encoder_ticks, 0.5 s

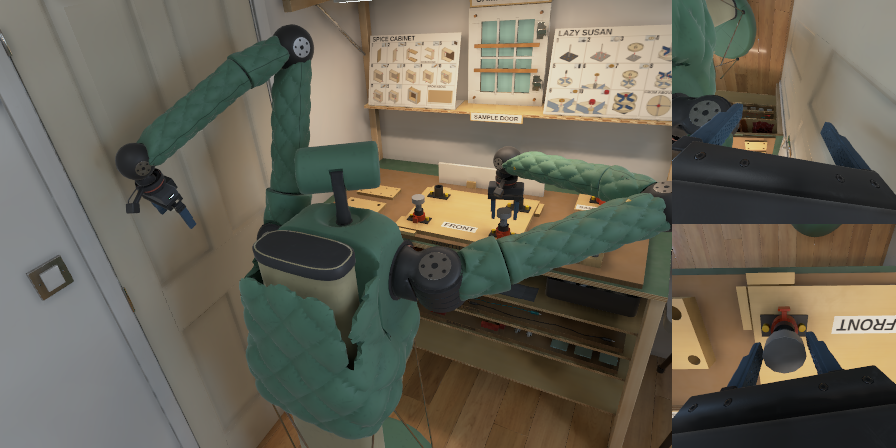R joints 113 57 -109 121 -79 84 -130, 649 -256 121, 0 0 -100, -20 98 0, 60. L joints 157 -3 24 135 20 84 13, -119 424 426, 32 12 -94, 6 99 15, 110. Torso joints 574. Base. Camera -765 -585 991, 69 51 -51, 52 -84 -14
3335,2692,803,3426,1146,2999,570,60,3837,2012,2324,3579,2278,3001,2194,110,574,0,0,2048

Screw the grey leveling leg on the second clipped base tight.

3335,2690,803,3426,1145,3002,565,22,3837,2012,2324,3579,2278,3001,2194,110,574,0,0,2048
